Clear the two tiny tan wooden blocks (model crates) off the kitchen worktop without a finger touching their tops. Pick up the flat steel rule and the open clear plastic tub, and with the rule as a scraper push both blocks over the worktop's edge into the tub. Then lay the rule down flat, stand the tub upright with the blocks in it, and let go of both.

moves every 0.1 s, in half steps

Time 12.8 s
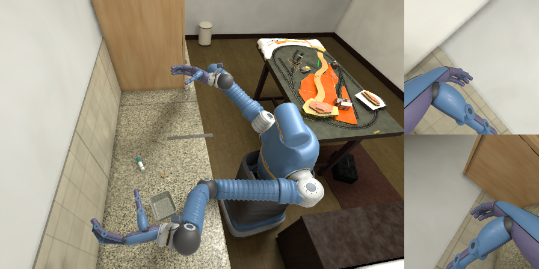C551 R482649466414487450449506586116t515473639i523611642m506611642r489611637e537715575 L444657307431486571572503570116t515527639i523389642m506389642r489389637e522755366

R504496498 L504496498
E501510
E504533
E508559
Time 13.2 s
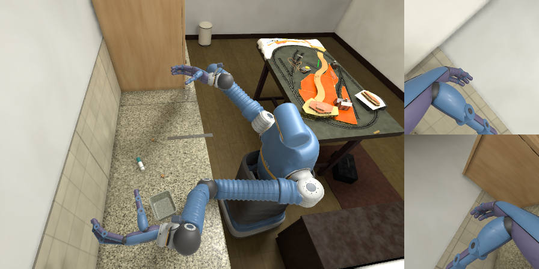C551 R482649466414487450449506586116t515473639i523611642m506611642r489611637e537715575 L444657307431486571572502570116t515527639i523389642m506389642r489389637e522755366

E510571
E508560
hold
hold
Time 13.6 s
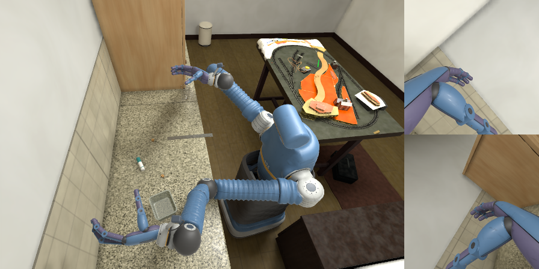C551 R482649466414487450449506586116t515473639i523611642m506611642r489611637e537715575 L444657307431486571572502570116t515527639i523389642m506389642r489389637e522755366

hold
hold
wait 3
R504494498 L504494498
R506484499e494504497 L506484499e503502492
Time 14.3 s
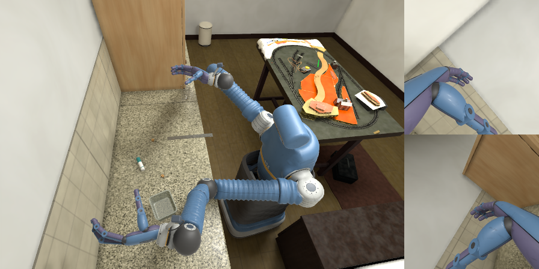C551 R482649466414487450449506586116t515473639i523611642m506611642r489611637e537715575 L444656308431486571572502570116t515527639i523389642m506389642r489389637e522755366

R508472499e490500495 L506472499e505496484
R508462497500500502500e492490495 L508460497500500502500e509484485
R506456499e496480498 L508456499e511476487
R506448499e496472496 L506448499e511466487
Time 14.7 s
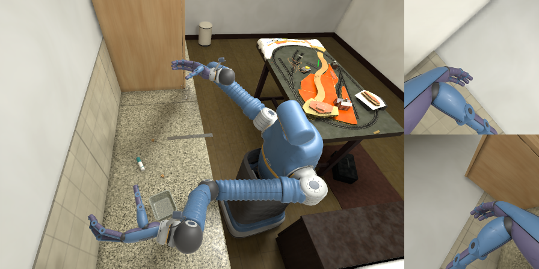C551 R483640466415486450449506586116t515473639i523611642m506611642r489611637e535711573 L445647308431486571572503570116t515527639i523389642m506389642r489389637e523751362

R504444498e495470493 L502444498e509462485
R502450496e497472494 L502450498e509464487
R500452498e498472496 L502454496e509466489
R502456498e502472500 L502458496e509468495
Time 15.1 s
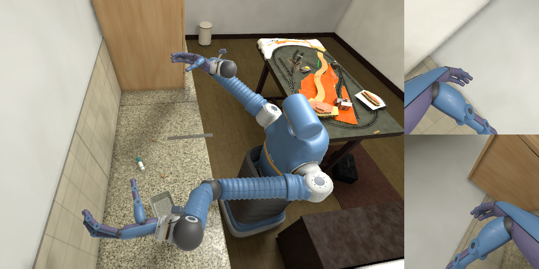C551 R483630466415487450449506586116t515473639i523611642m506611642r489611637e534704572 L445637308431486571572503570116t515527639i523389642m506389642r489389637e525742359

R504458498e502472500 L504460498e509470495
R504458498e502472500 L502460498e509470495
R502456498e502470500 L502456498e509466495
R502456496e502470500 L502456498e509464495
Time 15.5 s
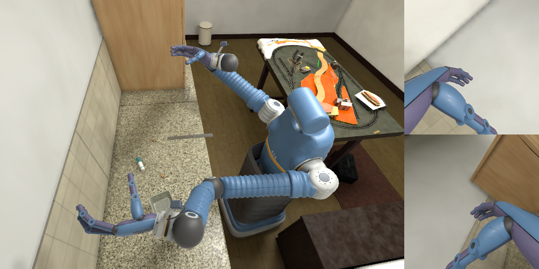C551 R483622466415486450449506586116t515473639i523611642m506611642r489611637e534696571 L445629308431486571572503570116t515527639i523389642m506389642r489389637e527734358

R502458496e502468500 L502460496e508466497
R502456496e502468500 L504456496e509464495
R502454498e502466500 L504454498e509464495
R502448498e502464500 L502450498e507460493
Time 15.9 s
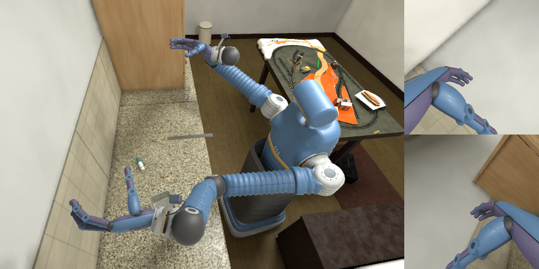C551 R483613466415486450449506586116t515473639i523611642m506611642r489611637e534688570 L445620308431486571572503570116t515527639i523389642m506389642r489389637e528726356

R502454498e502466500 L500456498e507464495
R502458496e500468500 L502458496e507466495
R502454496e500466500 L502456496e507464495
R502452496e500466500 L502456496e507464493
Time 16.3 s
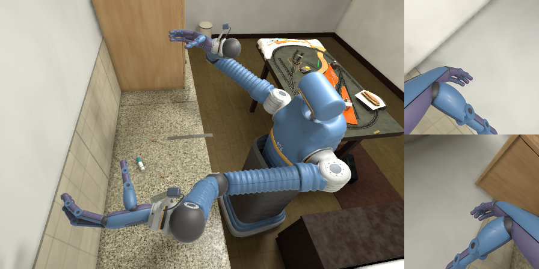C551 R483603466415486450449506586116t515473639i523611642m506611642r489611637e534679570 L444611308431486571572503570116t515527639i523389642m506389642r489389637e530717355

R502454498e500468500 L502458498e507464495
R502452498e498466500 L502454498e505462492
R502452498e498466498 L502452498e505462490
R502456496e496468498 L502456496e505466488
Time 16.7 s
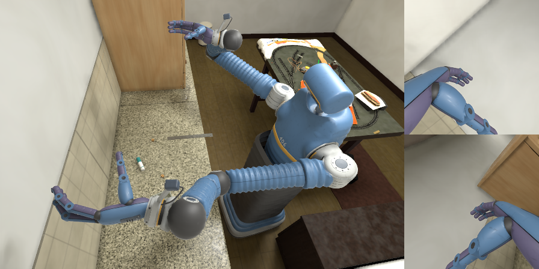C551 R482594466414487450449506586116t515473639i523611642m506611642r489611637e533671569 L444601308431486571572503570116t515527639i523389642m506389642r489389637e531709353

R504462496e498472500 L502466496e507474491
R502472496e500480502 L504474496e505482492
R502482496e498494500 L504482498e505496492
Re496506498 L502494498e503506492
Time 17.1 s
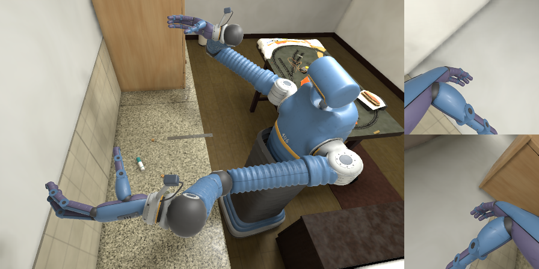C551 R482590465414487450449506586116t515473639i523611642m506611642r489611637e533666569 L444597307431486571572503570116t515527639i523389642m506389642r489389637e532705351

Le501504492
R504494498500500500500
hold
hold
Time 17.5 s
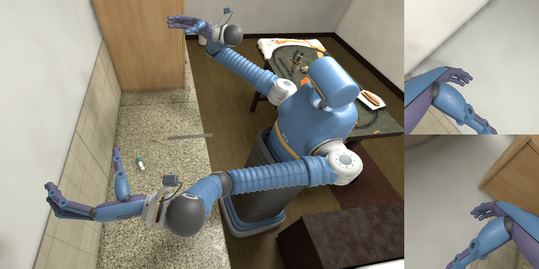C551 R482590466414487450449506586116t515473639i523611642m506611642r489611637e532666568 L443597307431486571572503570116t515527639i523389642m506389642r489389637e532705350

hold
Rr500496501
Rr499472498
Ri501500500r500431474
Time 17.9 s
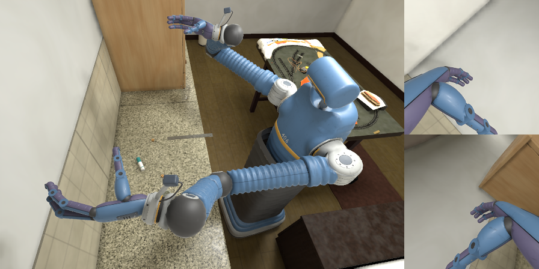C551 R482590466414487450449506586116t515473639i523611642m506611642r489593637e532666568 L444597307431486571572503570116t515527639i523389642m506389642r489389637e532705350

Rr501428445
Rr503454439
Rr502487459
hold
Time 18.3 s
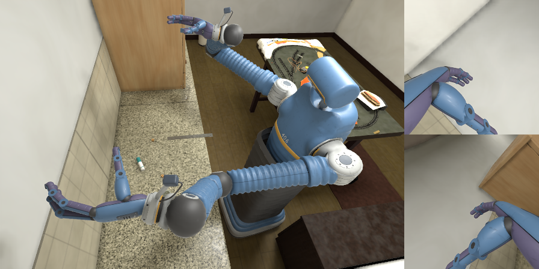C551 R482590466414487450449506586116t515473639i524611642m506611642r491531573e532666568 L444597307431486571572503570116t515527639i523389642m506389642r489389637e532705350

Rr500500495
R504496498500500498500t500502501i500498500m500498500 L504498498t500498501i500503500m500502500r500502500
R504502496496498496500t500505502i500494500m500494500 L508502501498504500500t500495502i500506500m500506500r500506500e503510486
R507508495493498493500t500508502i500491500m500491500 L510508503496510500500t500492502i500509500m500509500r500509500e507520468
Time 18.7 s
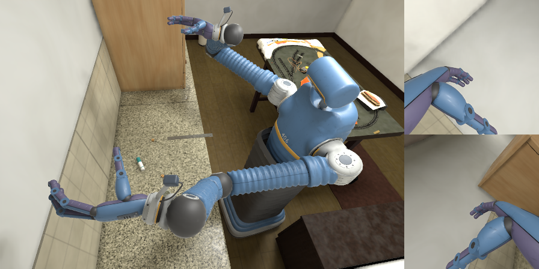C551 R482591466415488449448509585116t515476640i524606642m506607642r491531570e532666568 L444598308433487573573504568116t515524640i523394642m506393642r490393637e532706349

R507518491487496489500t500510502i500490500m500489500 L514516503494516499500t500490502i500510500m500511500r500511500e513530451
R507526487481494484500t500510501i500490500m500489500 L517526508490520501500t500490502i500510500m500511500r500511500e515536441
R507532487476492480500t500508503i500490500m500489500e507502507 L521532512488526503500t500492502i500511500m500511500r500511500e520540438
R509540489474492476500t500511500i500489500m500489500e511500513 L522538518486530503500t500490500i500511500m500511500r500510500e524544432
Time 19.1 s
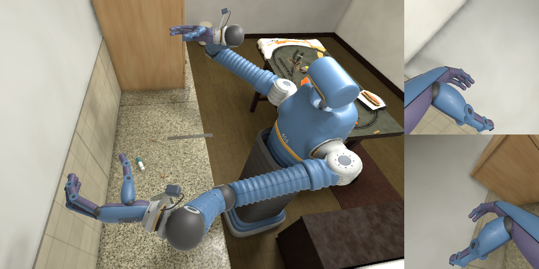C551 R483598463416490447447528580091t515487643i524593642m506593642r491531570e531667568 L447605311445492583583509555090t515512643i523407642m506407642r490407637e535713338

R511538495472494475500i500489500m500489500 L524542522484530505500i500511500m500511500r500510500e531548424
R509542493472494473500t500508499i500489500m500489500 L526544522481530506500i500511500m500511500r500511500e535546419
R507542493472492473500t500505500i500489500m500489500 L524550522481530508500t499495500i500511500m500511500r500511500e540546419
R505542492474492474500t500506499i500489500m500489500e505522509 L522550522483528509500t500493499i500511500m500511500r500511500e541542421
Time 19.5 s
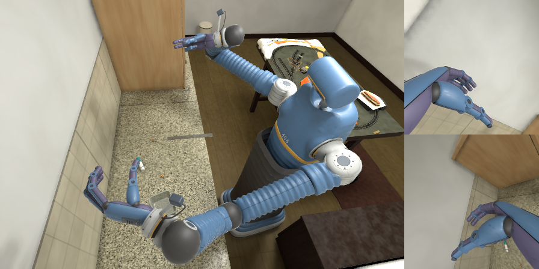C551 R484608462417495444451553569068t515496643i524579642m506579642r491531570e532670568 L453616317464502593592519535070t515506643i523421642m506421642r490420637e542723321

R507542495474494474500t500507499i500489500m500489500e520508522 L522552522483528511500t500491499i500511500m500511500r500511500e545540424
R508542497474494474500t500506500i500489500m500489500e524508526 L526554522481526512500t500493501i500511500m500511500r500511500e545534426
R508542497474494474500t500507501i500489500m500489500e518518520 L528554521481526514500t500492501i500505500m500505500r500506500e547530430
R506544497474494474500t500509501i500493500m500493500 L526556520480524516500t500490501i500505500m500505500r500505500e546528436
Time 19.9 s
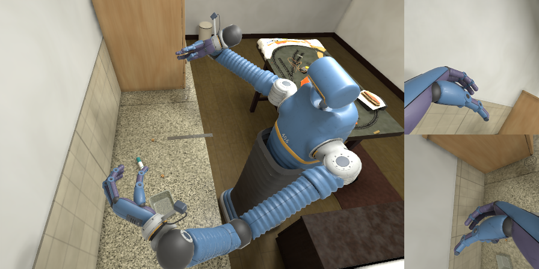C551 R485618461419500442460574555045t515504643i524565642m506565642r491531570e535672572 L458628323481513597594530515048t515495643i523432642m506432642r490432637e552730306

R504544496474494474500t500510501i500495500m500495500 L524560518482524516500t500489501i500504500m500504500r500504500e538528455
R504544496474494472500t500511501i500496500m500496500 L525560516482522518500t500489501e524528484
R506544497474494472500t500512501 L525560516482522520500t500498501m500501500
R508544497474496472500t500501500m500499500 L527560516482520522500t500494501i500504499m500502499
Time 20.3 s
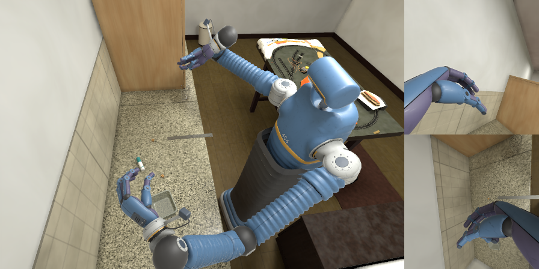C551 R486628461422504438475589537027t515518645i524560642m506560642r491531570e539678576 L463642327493524597590544495034t515485645i523436642m506436642r490435637e558736300

R510544497474496472500t500504500i499496499m500497499r500500499 L527564512482520522500t500499500i500499500m501500500
R513544493476496472500t499500500i500499500m501500500r501500500 L527564509482518522500t500497499i500499500m500499500
R513542491476496472500t500504500r500500501 L528562507482516524500t500502499i500499500m500499500
R513544491476494472500t500504499i500502500m500501500r500500501 L528564507484516525500t500495500i500503499m500502499
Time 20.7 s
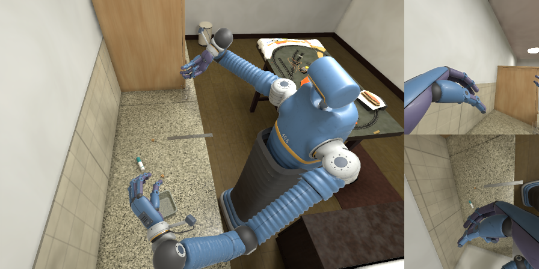C551 R487639459424508435494598520025t515519645i524559642m507560642r491531571e543683580 L469657329500536593579557478032t515483644i523437642m506436642r490435637e561743302

R513544493476494472500t500504500i500501500e525530516 L526566506484516525500t500498500i500500501m500501500
R513544493477496470500t500504500i500498499m500498499r500500499e523530516 L526566504484514527500t500495500i500501500
R515544493477496470500t500501500i500501500m500500501e525530516 L526568502483512529500t500501500i500498501m500499501
R517544491479496470500i500501500m500501500e527522516 L526570502484510527500t500501500i500499500
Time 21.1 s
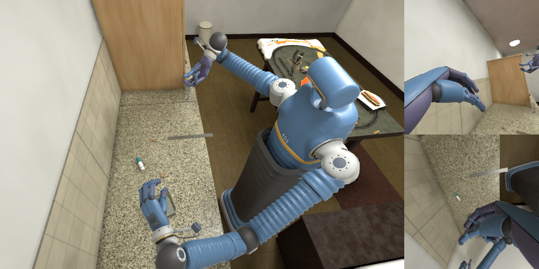C551 R490649458429513431515599503021t515523644i524559642m506559642r491531570e549688584 L474673330500547588564568464028t515480644i523437642m506437642r490435637e565751304

R519544490479494468500e530516519 L524568502484510527500
R519542492479494468500r500500501 L524568500481510528500
R519544492479496468500 L524570498481508528500
R519544492481496468500 L524572498482506526500
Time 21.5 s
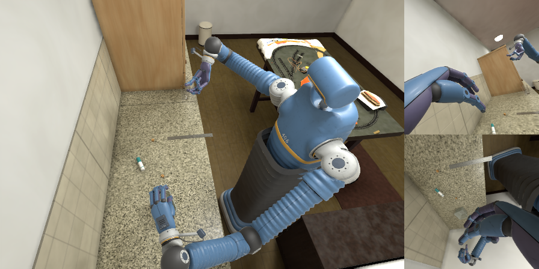C551 R494659456434518427538592488022t515523644i524560642m506560642r491531571e556691589 L478689330494558582548573452030t515481644i523436642m506436642r490435637e571759305

R521542492481496468500 L522572498482506526500
R521542492481496468500 L520574500480506526500
R523544492481494468500 L520574500480504526500
R523546494483494468500 L518574502480502526500
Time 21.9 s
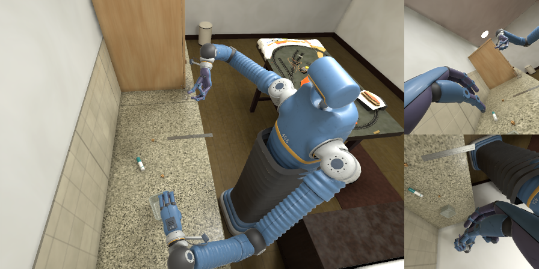C551 R498670455441522422559578478022t515524644i524560642m506560642r491531571e564692594 L481705330484567573531573440030t515481644i523436642m506436642r490435637e579767305

R524544496483494468500 L516574501478500526500e535536507
R524544496481496466500 L512574503476500524500
R524544498481496466500 L510572505474498522500
R524546500483496466500 L505574507474496520500
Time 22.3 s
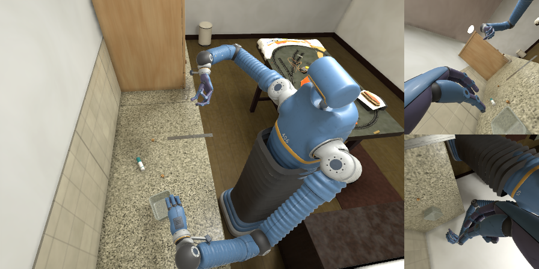C551 R503680454449524417576558470022t515524644i524560642m506560642r491531571e574689599 L482722330471575559520565427030t515481644i523436642m506436642r490435637e587774306

R526546500483494466500 L503572508474496520500
R526546502483494466500 L499572510472496518500
R526546504483496466500 L495570510470494515500
R525546508483496468500 L491568513470492515500e530524507
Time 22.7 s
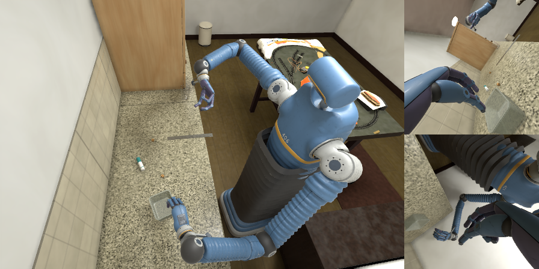C551 R508690455458525413588533467022t515524644i524560642m506560642r491531571e582682602 L480738332459581542516551416030t515481644i523436642m506436642r490435637e596780305

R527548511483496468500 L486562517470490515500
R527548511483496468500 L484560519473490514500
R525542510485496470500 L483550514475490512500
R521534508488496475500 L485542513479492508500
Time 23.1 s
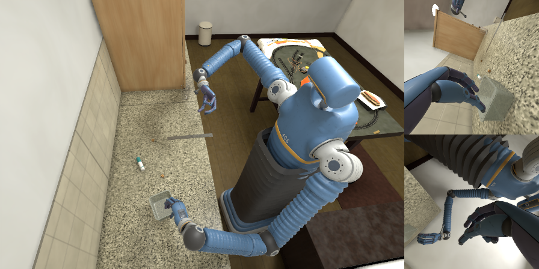C551 R513700457466522409594509467022t515524644i524560642m506560642r491531571e587675604 L476751335450583523518536408030t515481644i523436642m506436642r490435637e601784306

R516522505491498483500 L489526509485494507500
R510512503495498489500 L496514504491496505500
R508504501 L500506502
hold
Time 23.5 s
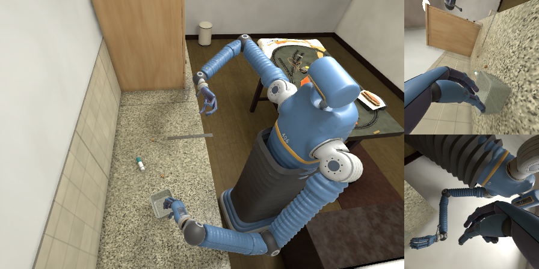C551 R515703458468522408595501468022t515524644i524560642m506560642r491531571e588674604 L474754335447583517519531407030t515481644i523436642m506436642r490435637e603785306

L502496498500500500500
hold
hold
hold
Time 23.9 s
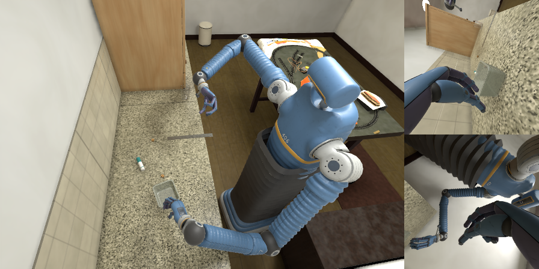C551 R515703458468522408595501468022t515524644i524560642m506560642r491531571e588674604 L474754335447583517519531407030t515481644i523436642m506436642r490435637e603785306

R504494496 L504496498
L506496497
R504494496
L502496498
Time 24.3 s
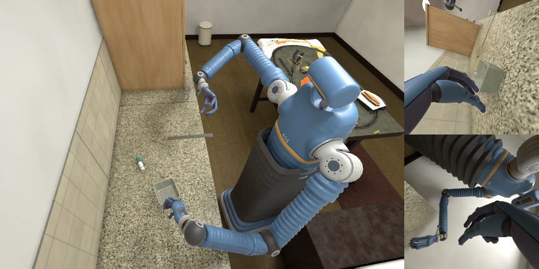C551 R515703458468522408595501468022t515524644i524560642m506560642r491531571e588674604 L475754335447583517519531407030t515481644i523436642m506436642r490435637e603785306

hold
hold
R506496497504500498500 L503498508
R511496493508502497500 L504498520500502500500
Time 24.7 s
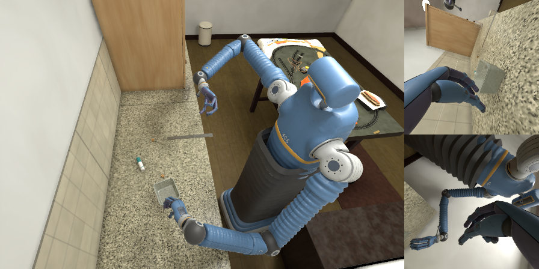C551 R516703458468524408595501468022t515524644i524560642m506560642r491531571e588674604 L475754337447583517519531407030t515481644i523436642m506436642r490435637e603785306

R513494487515504493500 L507498539500506500500
R516492483519506488500 L507498555500508500500e489508527
R516490479522510484500 L506504563500508500500e491510533
R512492475524514482500 L505512559500506500500e495510532
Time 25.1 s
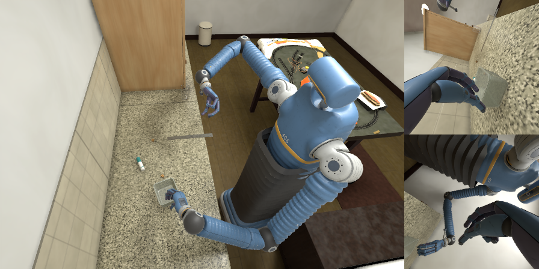C551 R518703455466539415592497462022t515524644i524560642m506560642r491531571e586676604 L475755348448583519514530406030t515481644i523436642m506436642r490435637e602787311

R505492472522520482500 L504520543500504500500e502512522
R497492470516524481500 L504530526500504500500t500498500i500502500m500502500r500502500e509512517
R489490465508526481500 L503534510t500495500i500505500m500505500r500505500e513512513
R484488460500528482500 L504530502i500505500m500505500
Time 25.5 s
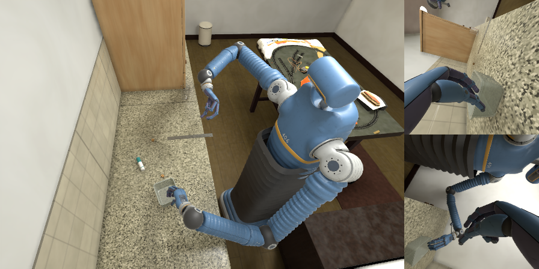C551 R516702449459552425584489446022t515524644i524560642m506560642r491531571e580686601 L476762353449583520513530406024t515478644i523439642m506440642r490439637e603789315

R480490456494526481500 L504526498t500495500i500506500m500505500r500505500
R478492452488524479500 L502518498t500495500i500506500m500505500r500505500
R479494448482522478500 L502508498i500506500m500505500r500505500
R481498446480520478500 Lt500496500i500506500m500505500r500505500
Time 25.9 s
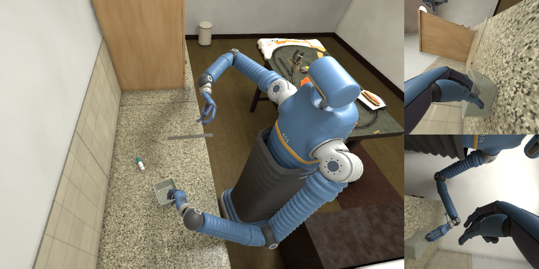C551 R511702440455553428572474436022t515524644i524560642m506560642r491531571e572698597 L476766353449583520513530406013t515473644i523446643m506445642r490444637e606790315

R485500442476516480500 Lt500496500i500506500m500505500r500505500
R489502441474512480500 Li500506500m500505500r500505500
R493508443474510478500 Lt500497500i500506500m500506500r500505500
R497510447474508478500 Lt500501500i500502499m500502500r500505500
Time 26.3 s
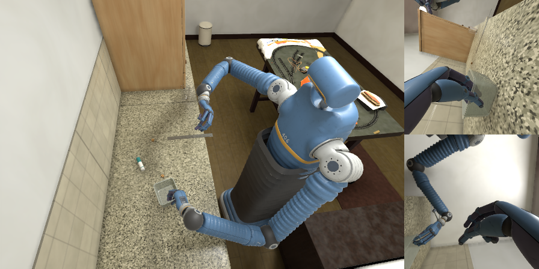C551 R508703427456546423558449437022t515524644i524560642m506560642r491531571e565710591 L476766353449583520513530406004t515470645i524452644m506452642r490451638e606790315

R500512454476506480500 Lt500494500i499504498m500501499r500506500
R501510462479504484500 Lt501487499i498507496m500501498
R505506472485502489500 Lt501481498i497509495m500503497
R506504482491500491500 Lt501483498i497510495r500503498
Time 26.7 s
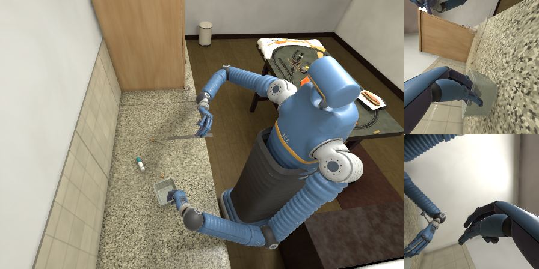C551 R508705420459540418550434443022t515524644i524560642m506560642r491531571e562723585 L476766353449583520513530406001t515468644i523451642m506453641r490455638e606791315

R505500490494500495500 Lt501483498i497512495m499504498r500504498
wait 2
Lm500503499
hold
R503498494498500498500 L502490498
